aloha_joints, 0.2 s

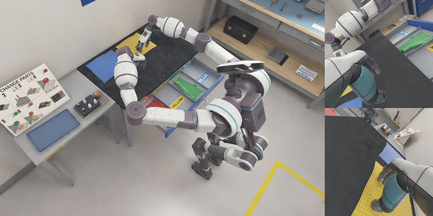R joints 125 14 -86 28 121 -76 -83, 1020 -105 854, 15 0 -99, 0 100 0, 61, tips 21 17 153, 30 99 155, 6 99 154. L joints 129 43 -85 82 120 -73 -53, 814 145 936, 0 -1 -100, -1 100 -1, 57, tips 22 -19 153, 30 -97 155, 6 -97 155. Torso joints 276. Base. Camera -5 928 2158, 31 -44 -84, -75 -66 7
[2.256, 0.754, -1.492, 1.438, 2.100, -1.271, -0.925, 0.48, 0.022, -0.019, 0.153, 0.030, -0.097, 0.155, 0.006, -0.097, 0.155, 2.180, 0.246, -1.498, 0.494, 2.112, -1.320, -1.454, 0.52, 0.021, 0.017, 0.153, 0.030, 0.099, 0.155, 0.006, 0.099, 0.154, 0.276, 0.000, 0.000, 0.000]

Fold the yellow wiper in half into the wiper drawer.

[2.256, 0.754, -1.492, 1.439, 2.100, -1.271, -0.925, 0.48, 0.022, -0.019, 0.153, 0.030, -0.097, 0.155, 0.006, -0.097, 0.155, 2.172, 0.259, -1.493, 0.518, 2.109, -1.303, -1.451, 0.52, 0.021, 0.016, 0.153, 0.030, 0.100, 0.155, 0.006, 0.099, 0.154, 0.276, 0.000, 0.000, -0.001]
